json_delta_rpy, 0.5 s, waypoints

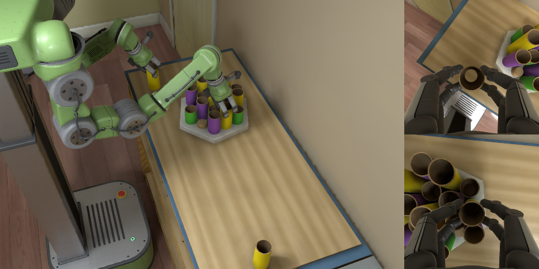R 576 -97 124, 30 2 -95, 12 -99 1, 31, tips 19 -23 146, 18 24 146, -18 24 146, -18 -23 146. L 367 153 169, 39 25 -89, 54 -84 0, 29, tips 18 22 146, 18 -23 146, -18 -23 146, -18 23 146. Base. Camera 146 -1099 1165, 22 64 -74, 95 -32 0

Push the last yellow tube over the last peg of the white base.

{"right": {"position": {"x": -3.2, "y": -19.5, "z": 49.0}, "rotation": {"roll": -0.1, "pitch": -0.7, "yaw": -1.0}, "grip": 0.45, "thumb": {"thumb_x": -1.0, "thumb_y": -13.0, "thumb_z": 0.0}, "index": {"index_x": 0.0, "index_y": 12.7, "index_z": 0.1}, "middle": {"middle_x": 0.0, "middle_y": 13.2, "middle_z": 0.1}, "ring": {"ring_x": 0.0, "ring_y": -13.2, "ring_z": 0.1}}, "left": {"position": {"x": 47.4, "y": -59.3, "z": 46.2}, "rotation": {"roll": -0.3, "pitch": 0.6, "yaw": -13.9}, "grip": 0.11, "thumb": {"thumb_x": 0.0, "thumb_y": -8.0, "thumb_z": -2.0}, "index": {"index_x": 0.0, "index_y": 12.0, "index_z": -3.0}, "middle": {"middle_x": 0.0, "middle_y": 11.0, "middle_z": -3.0}, "ring": {"ring_x": 0.0, "ring_y": -12.0, "ring_z": -3.0}}, "base": {"forward": 0.2, "left": -0.1, "turn_left": 0.0}}
